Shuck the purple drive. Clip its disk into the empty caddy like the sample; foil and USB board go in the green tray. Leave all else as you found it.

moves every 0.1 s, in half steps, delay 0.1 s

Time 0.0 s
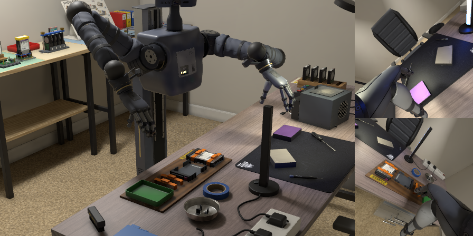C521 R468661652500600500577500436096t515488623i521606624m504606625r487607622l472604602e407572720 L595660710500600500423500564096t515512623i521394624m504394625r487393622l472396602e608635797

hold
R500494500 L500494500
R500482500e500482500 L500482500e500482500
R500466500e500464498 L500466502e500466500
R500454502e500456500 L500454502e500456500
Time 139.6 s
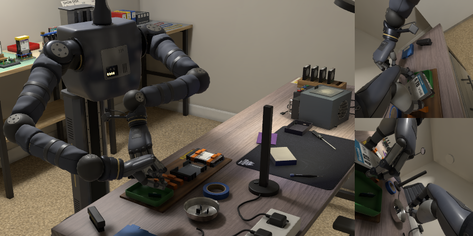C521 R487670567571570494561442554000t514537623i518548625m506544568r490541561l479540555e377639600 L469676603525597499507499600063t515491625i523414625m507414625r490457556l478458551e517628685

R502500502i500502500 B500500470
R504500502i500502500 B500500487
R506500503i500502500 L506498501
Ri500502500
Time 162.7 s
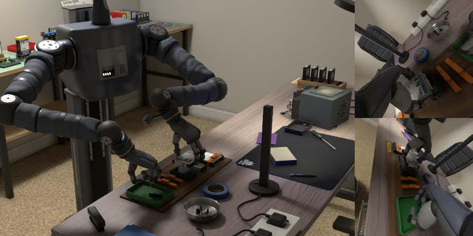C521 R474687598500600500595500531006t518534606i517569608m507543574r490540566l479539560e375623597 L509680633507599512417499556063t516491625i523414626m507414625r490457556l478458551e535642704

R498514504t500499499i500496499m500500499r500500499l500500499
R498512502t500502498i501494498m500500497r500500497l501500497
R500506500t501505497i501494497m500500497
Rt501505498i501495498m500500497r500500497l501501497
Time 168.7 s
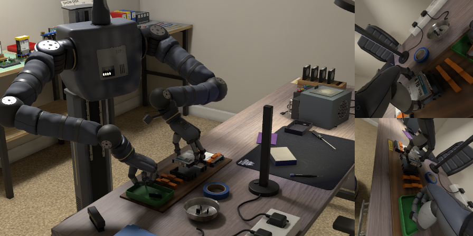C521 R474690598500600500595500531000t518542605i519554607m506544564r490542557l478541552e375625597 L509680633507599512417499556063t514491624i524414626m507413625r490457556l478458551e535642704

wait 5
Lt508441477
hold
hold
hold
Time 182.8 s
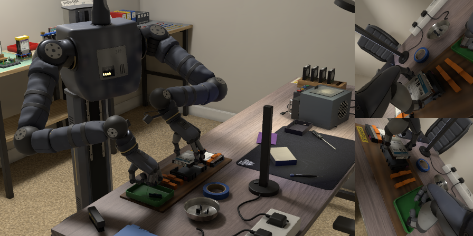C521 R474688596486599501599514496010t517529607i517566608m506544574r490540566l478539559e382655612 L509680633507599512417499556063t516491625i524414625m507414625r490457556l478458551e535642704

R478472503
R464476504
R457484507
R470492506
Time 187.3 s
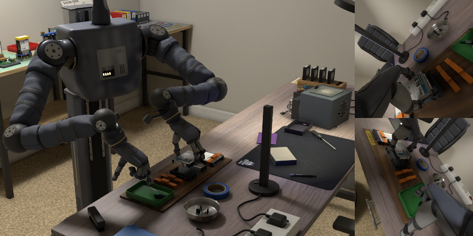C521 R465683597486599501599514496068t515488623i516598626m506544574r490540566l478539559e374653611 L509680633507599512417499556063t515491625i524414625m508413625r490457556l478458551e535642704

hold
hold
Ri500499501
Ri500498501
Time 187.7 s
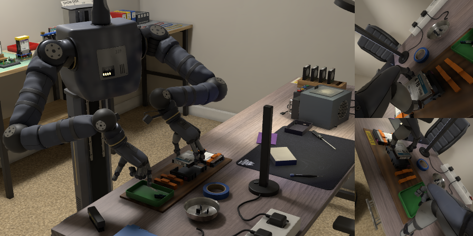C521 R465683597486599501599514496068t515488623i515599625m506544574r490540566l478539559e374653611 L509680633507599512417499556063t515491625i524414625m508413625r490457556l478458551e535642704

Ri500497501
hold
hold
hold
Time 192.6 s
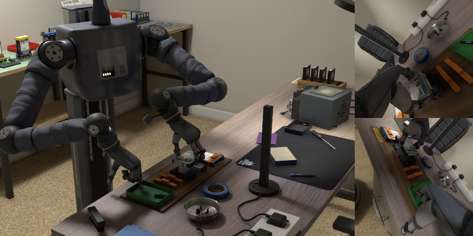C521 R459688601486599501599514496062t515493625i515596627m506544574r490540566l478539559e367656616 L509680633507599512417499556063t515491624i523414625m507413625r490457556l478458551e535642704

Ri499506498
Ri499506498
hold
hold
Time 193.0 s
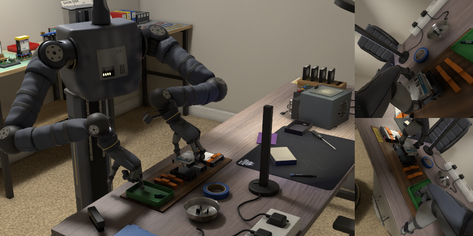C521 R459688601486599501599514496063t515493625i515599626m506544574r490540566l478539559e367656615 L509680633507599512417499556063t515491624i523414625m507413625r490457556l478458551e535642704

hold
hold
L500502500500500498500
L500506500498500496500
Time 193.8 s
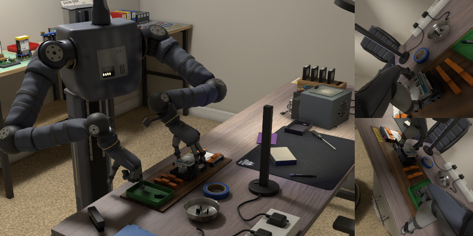C521 R459688601486599501599514496063t515493625i515599626m506544574r490540566l478539559e367656615 L509683633511599509417504555063t515491624i523414625m507413625r490457556l478458551e535643704

Ri500504498 L500510500
Ri500504498 L500508500498500498500
Ri500505497 L500508500
Ri500506497 L500510500
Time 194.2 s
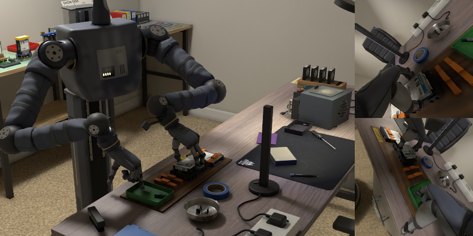C521 R459688601486599501599514496063t515493625i515599626m506544574r490540566l478539559e367656615 L509685633513599508417507555063t515491624i523414625m507413625r490457556l478458551e534644704

Ri500507496 L498506500
Ri500508496 L494500499
L492498497
Ri499503499 L494500497
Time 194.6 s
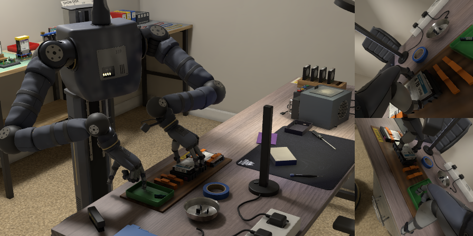C521 R459688601486599501599514496067t515493625i515606622m506544574r490540566l478539559e367656615 L508686632513599508417506555063t515491624i523414625m507413625r490457556l478458551e534645704

Ri499500501 L496502498502500504500
Ri499498502 L500504500505500507500
Ri500496502 L502508500505500507500t507441477
Ri500495502 L504508500505500505500e504496502
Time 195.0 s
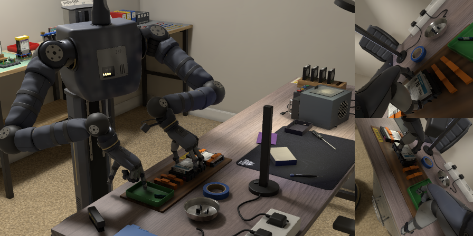C521 R459688601486599501599514496067t515493625i514607623m506544574r490540566l478539559e367656615 L508687632509599510417502555063t515491624i523414625m507413625r490457556l478458551e533645704

Ri501495502 L502510500e504496502
Ri501496501 L502512500502500502500
Ri500497501 L502514500
Ri500498500 L502514500
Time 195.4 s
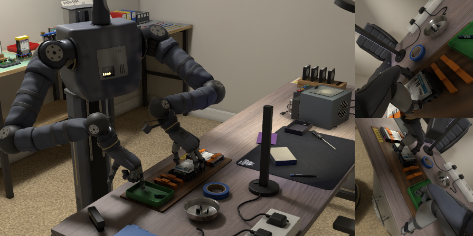C521 R459688601486599501599514496064t515493625i515600625m506544574r490540566l478539559e367656615 L508688632508599511416500555063t515491624i523414625m507414625r490457556l478458551e534645704

L502512500
hold
Ri500501500
hold
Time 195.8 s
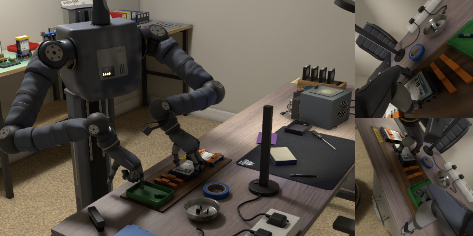C521 R459688601486599501599514496063t515493624i515599625m506544574r490540566l478539559e367656615 L508689632508599511417500555063t516491625i523414625m507414625r490457556l478458551e534645704

Ri500501500
hold
L500500500500500500500
hold
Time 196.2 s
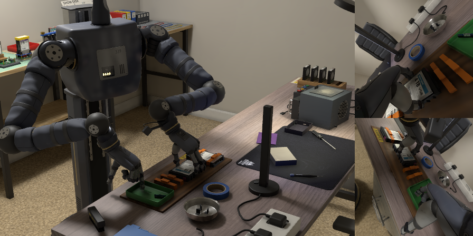C521 R459688601486599501599514496064t515493624i515600625m506544574r490540566l478539559e367656615 L508689632508599511416500555063t516491625i523414625m507414625r490457556l478458551e534645704

hold
hold
L500498500
hold
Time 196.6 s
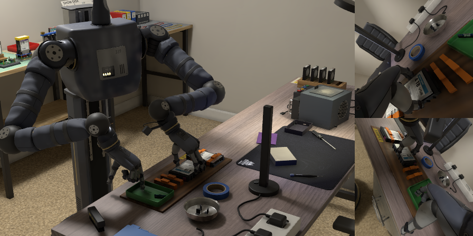C521 R459688601486599501599514496064t515493624i515600625m506544574r490540566l478539559e367656615 L508689632508599511416500555063t516491625i523414625m507414625r490457556l478458551e533646704

hold
hold
Ri500501500 L500500500
Lt502464493i499518499m499518497
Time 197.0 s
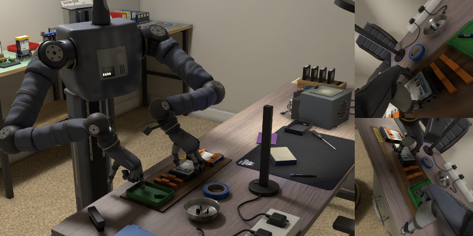C521 R459688601486599501599514496064t515493624i515600625m506544574r490540566l478539559e367656615 L508689632508599511416500555063t516491625i523414625m507414625r490457556l478458551e534645704

Lt500497500i500502500m500502500
Lt500501500i500499500m500499500
Ri500499500 Lt500502500i500497500m500498500
Lt500502499i500496500m500497500
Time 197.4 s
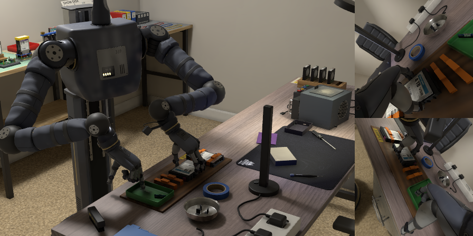C521 R459688601486599501599514496064t515493624i515601625m506544574r490540566l478539559e367656615 L508689632508599511416500555068t516495624i522412625m507412625r490457556l478458551e534645704

Lt500506499i500493500m500493500r500501502l500501501
L500500500t500512499i501488500m500488500r500501504l501501504
Lt500507500i501493500m500492500l501501503
Lt500501501i501500500m499499500r500501506l501501505
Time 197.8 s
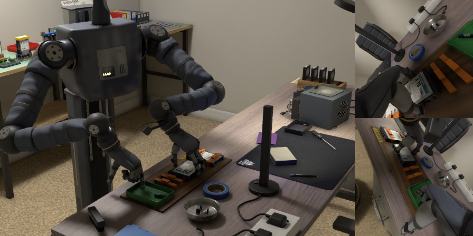C521 R459688601486599501599514496064t515493624i515600625m506544574r490540566l478539559e367656615 L508689632508599511416500555088t516503624i523400626m507402625r490458559l478459553e533646704

Li500505500m499504500
Lt500497500i500504500m500505500r500501505l500500503
Lm500503500r500500502l500500502
Lr500500502
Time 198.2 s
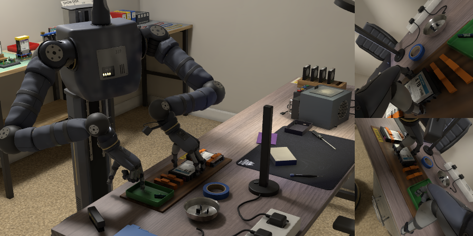C521 R459688601486599501599514496064t515493624i515600625m506544574r490540566l478539559e367656615 L508689632508599511417500555082t516501624i523405626m506405625r490460565l478460558e533646704

hold
Ll500500501
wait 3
L500490500t499505501i500495500m500495500l501501500
L502478500500500502500
L502466500t500503500
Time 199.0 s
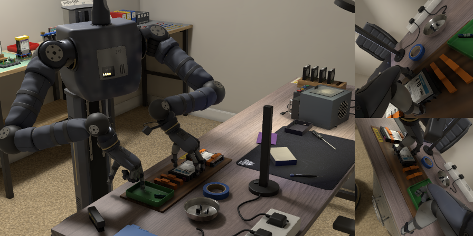C521 R459688601486599501599514496064t515493624i515600625m506544574r490540566l478539559e367656615 L508689632508599511416500555084t515503625i523404626m506404625r490460566l478461559e534645704

L498458500502504500500
L493456493500514500500
L488464483500528500500
L486478480500540500500
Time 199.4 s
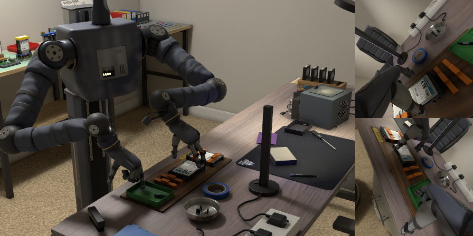C521 R459688601486599501599514496064t515493624i515600625m506544574r490540566l478539559e367656615 L508680631507599511419499559090t515506625i523400626m506401625r490460566l479461559e535642703

L485488478500550502500e519476508
L483496476500554502500e522478512
Ri500499500 L483498474500554502500
L481498474500554502500
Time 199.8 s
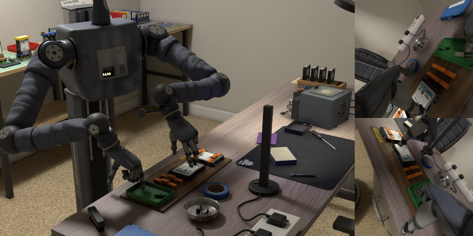C521 R459688601486599501599514496064t515493624i515600625m506544574r490540566l478539559e367656615 L505677626511599509445499584091t515506625i523400626m506401625r490460566l479461559e539637704

Ri500499501 L483498474500552502500
Ri500498501 L483498474500552502500
L483498474500554502500
L483498474500554500500e508480499
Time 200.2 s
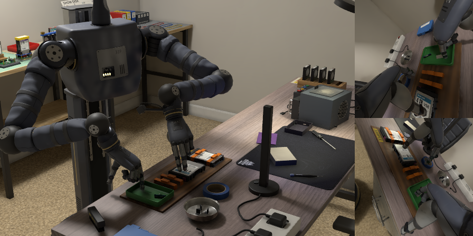C521 R459688601486599501599514496063t515493624i515599626m506544574r490540566l478539559e367656615 L500677620512599505483497599091t515506625i523400626m506401625r490460566l479461559e541635705

L483498474500554500500
Ri500501500 L483498474500554502500
L483498474500552502500
Ri500502499 L483498474500552500500
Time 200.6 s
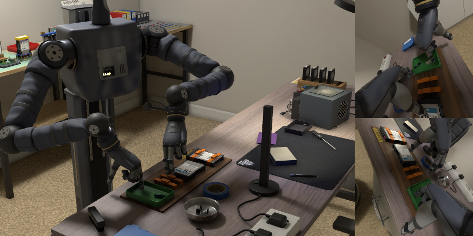C521 R459688601486599501599514496063t515493624i515598626m506544574r490540566l478539559e367656615 L497676614513599500525497597091t515506625i523400626m506401625r490460566l479461559e542631704

L481500472500552500500
L478510468500548500500
Ri500504499 L474518467500538500500
Ri500506498 L481514478500522500500
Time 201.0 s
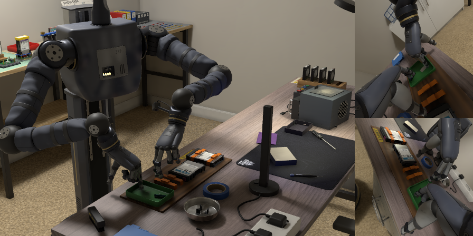C521 R459688601486599501599514496062t515493624i515596627m506544574r490540566l478539559e367656615 L492677607512599496559496581091t515506625i523400626m506401625r490460566l479461559e538629698

Ri500506498
Ri500505499
hold
Ri500504499
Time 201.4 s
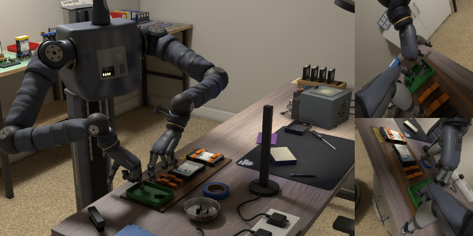C521 R459688601486599501599514496064t515493624i515599626m506544574r490540566l478539559e367656615 L490679604511599495567496574091t515506625i523400626m506401625r490460566l479461559e536630695

hold
Lt514492502i501494498m500497500
Lt544466496i502480492m500483499r500500515l500499503
Ri500499500 Lt557438479i502470484m499470494r497481544l497495526
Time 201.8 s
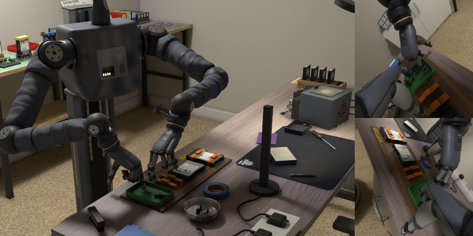C521 R459688601486599501599514496066t515493624i515603625m506544574r490540566l478539559e367656615 L490679604511599495567496574090t519504625i524399625m506400625r490460566l479461559e536630695

Ri500498500 Lt538420460i502466476m498461485r493431549l488464544
Lt495423454m498470484r493401514l485426527
Lt482453470m499483488r496424488l483424497
Lt485481488i500497496m500493493l489455481
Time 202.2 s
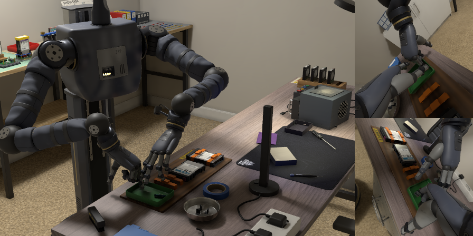C521 R459688601486599501599514496063t515493624i515598626m506544574r490540566l478539559e367656615 L490679604511599495567496575045t575418588i526360602m505358612r483393620l472422605e536630695

Lt493494497i501500500m500504503r500494496
Ri500505498 Lt489500505i502511510m500546520r501517511l499502501
Ri500506497 Lt483507511i503518514m500595500r505572514l505541518
Ri500506497 Lt474513513i502520514m501594458r507598476l514577499
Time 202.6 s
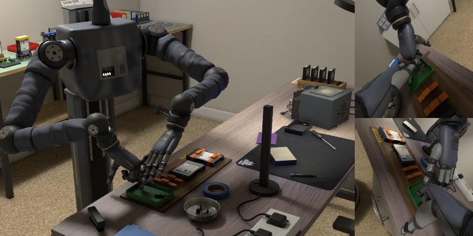C521 R459687601487599502599513495062t515493624i515597626m506544574r490540566l478539559e367656615 L490679605511599495567496574026t565405581i527362603m504367618r483366607l461380589e536630695

Ri500507497 Lt476514509i501518510m502553443r506573443l516573462
Ri500508496 Lt483509504m501513463r502527449l504537452
Ri500508496 Lt492504501i500508504r501502478l506507472
Ri500508496 L500500500t499502500m500500493r500500493l503499493
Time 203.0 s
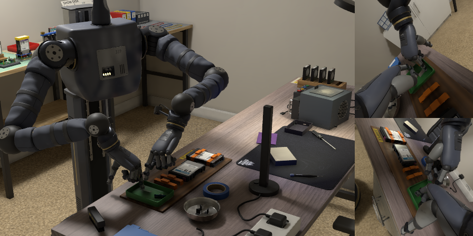C521 R459688601486599501599514496064t515493624i515600625m506544574r490540566l478539559e367656615 L490679604511599495567496574000t535419594i529386619m506460571r490464567l475464565e536630695

Ri500507496 Lt501502500r500499495l501499496
Ri500507496
Ri500506496 Lt499501500
Ri500505497
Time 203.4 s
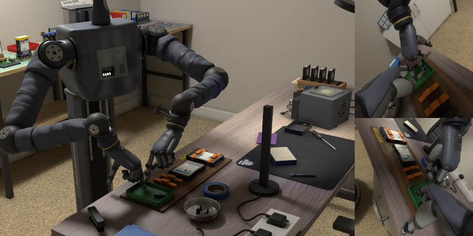C521 R459688601486599501599514496066t515493624i515605624m506544574r490540566l478539559e367656615 L490679604511599495567496574000t533422595i529390621m506460564r490463559l478462556e536630695

Ri500505497
hold
hold
Ri501504497
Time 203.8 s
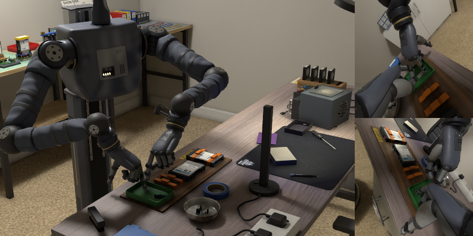C521 R459688601486599501599514496067t515493625i515606623m506544574r490540566l478539559e367656615 L490679604511599495567496574000t532422594i529390622m506460564r490463559l478462555e536630695

Ri501503498
Ri501503498
Ri500503498
Ri500504497
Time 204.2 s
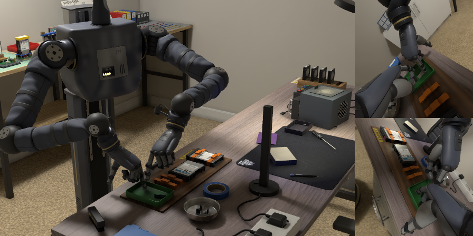C521 R459688601486599501599514496067t515493625i516606624m506544574r490540566l478539559e367656615 L490679604511599495567496574000t532422594i529390622m506460564r490463559l478462555e536630695

Ri500504497
Ri500504497 L504510500
Ri499504497 L510528499
Ri499504497 L512538501
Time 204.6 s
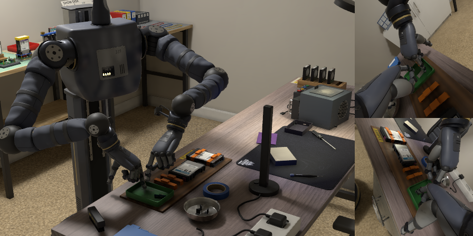C521 R459688601486599501599514496067t515493625i515606624m506544574r490540566l478539559e367656615 L491680604511599495567496575000t532422594i529390621m506460564r490463559l478462555e535630695

L512538501
Ri500504497 L508532501
Ri500504497 L504520500e500502502
Ri500504497 L500514500
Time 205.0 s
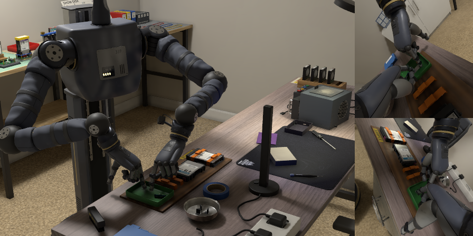C521 R459688601486599501599514496067t515493625i514606624m506544574r490540566l478539559e367656615 L493688604511599495567496575000t532422594i529390622m506460564r490463559l478462555e535634696

Ri500504497 L500512500
Ri501504498 L500510500
Ri501504498
Ri501504498
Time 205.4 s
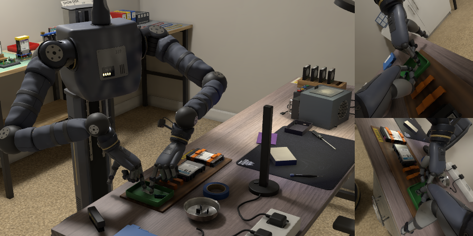C521 R459688601486599501599514496067t515493625i515606624m506544574r490540566l478539559e367656615 L493690604511599495567497574000t532422594i529390621m506460564r490463559l478462555e534634696

Ri500504498
Ri500503497 Li499500500
Ri500503497
Ri500504497 Li499501500
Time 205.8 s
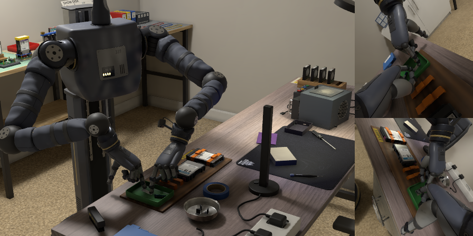C521 R459688601486599501599514496067t515493625i515606624m506544574r490540566l478539559e367656615 L493690604511599495567497574000t532422594i529390621m506460564r490463559l478462555e534634696

Ri500504498
Ri500503498 L500502500
Ri500503498
Ri500503498
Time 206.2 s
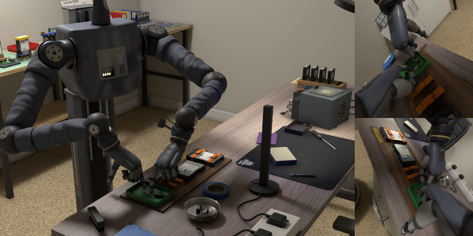C521 R459688601486599501599514496067t515493625i515606624m506544574r490540566l478539559e367656615 L493690604511599495567497574000t532422594i529390621m506460564r490463559l478462555e534634696

Ri500504498
hold
hold
R498494502t500497499i501507496
R496490504 Li500502501
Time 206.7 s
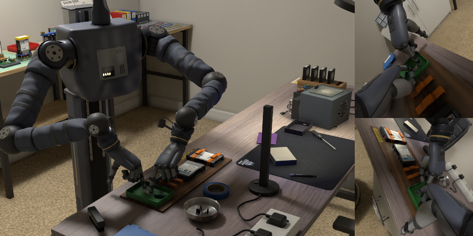C521 R459688601486599501599514496067t515493625i515606624m506544574r490540566l478539559e367656615 L493690604511599495567497574000t532422594i529390621m506460564r490463559l478462555e534635696

R495486507i501506497e500506504
R493484507i501503498e503510508
R493480507i501500499e503508506
R492476503i500497501e504504504
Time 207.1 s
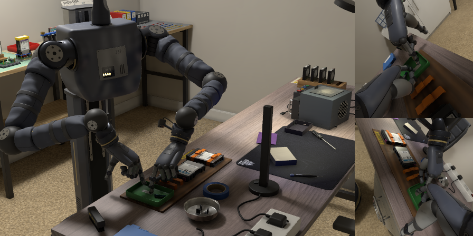C521 R458684602486599501599514496071t515490624i515608623m506544574r490540566l478539559e367657616 L493690604511599495567497574000t532422594i529390621m506460564r490463559l478462555e534635696

R492474503i500496501e506504503
R494474503e506504503
R496484502e504504502
hold
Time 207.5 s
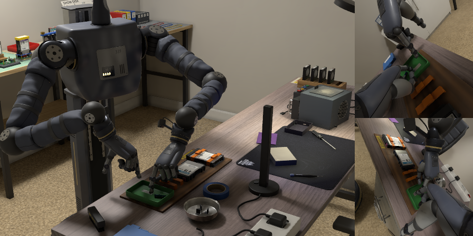C521 R456679603486599501599514496067t515490624i515600625m506544574r490540566l478539559e368658617 L493690604511599495567497574000t532422594i529390621m506460564r490463559l478462555e534634696

Li499502501
hold
R500496496
R492476483500494498500 L502498500
R484456466500488496500 L502494500i498502500
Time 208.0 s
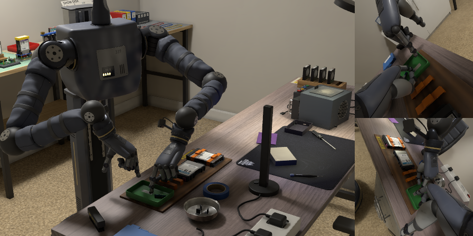C521 R456678603486599501599514497067t515490624i515600626m506544574r490540566l478539559e368658617 L493690604511599494567497574000t532422594i529390622m506460564r490463559l478462555e534635696

R480462454499478494500 L500488498
R484478448501468492500 L498484498
R483486444501464490500 L498476500
R485486441501464488500 L500466500
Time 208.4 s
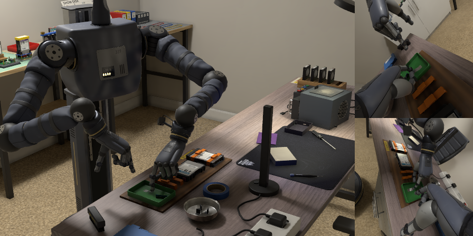C521 R453670592492600499598508516067t515490624i515600626m506544574r490540566l478539559e367653613 L493688604511599495567496574000t532422594i527392622m506460564r490463559l478462555e535634696

R485488441503464490500 L502458500i501500500
R485490445503466492500 L500456500
R490492467501478494500 L500472500
L500490500i501499500
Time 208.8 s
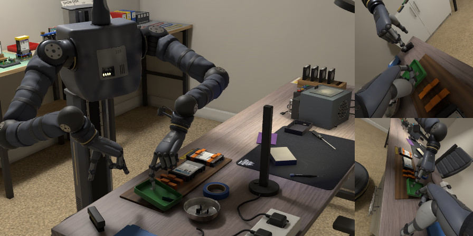C521 R450668580500600500591500540067t515490624i515600626m506544574r490540566l478539559e369648609 L493679604511599495567496574000t532422594i528392622m506460564r490463559l478462555e536630696

R500500500
Li501498500
Li500498499
Li500498499
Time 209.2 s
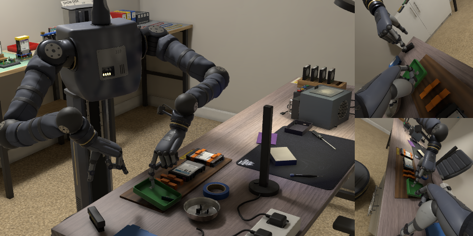C521 R450668579500600500591500542067t515490624i515600626m506544574r490540566l478539559e370648609 L493679604511599495567496575000t532422594i529391622m506460564r490463559l478462555e536629696

Li500499500
hold
Li500501500
hold
